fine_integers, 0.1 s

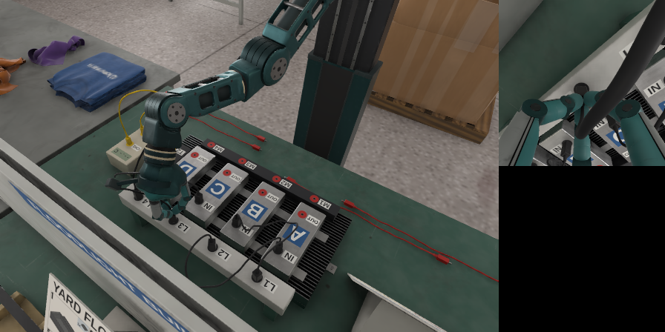R 662 -85 170, 0 -1 -100, -94 -33 0, 3, tips 0 -8 151, 10 6 154, -9 5 153. Base. Camera 902 279 769, -57 -36 -74, -56 83 3
66198,-8521,17044,25548,-18181,71,320,0,-770,15139,988,570,15369,-917,529,15302,0,0,0

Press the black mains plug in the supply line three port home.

66297,-8322,16338,25581,-18196,33,2446,0,1281,13760,-2209,-1228,12865,2081,-1169,12903,0,0,1
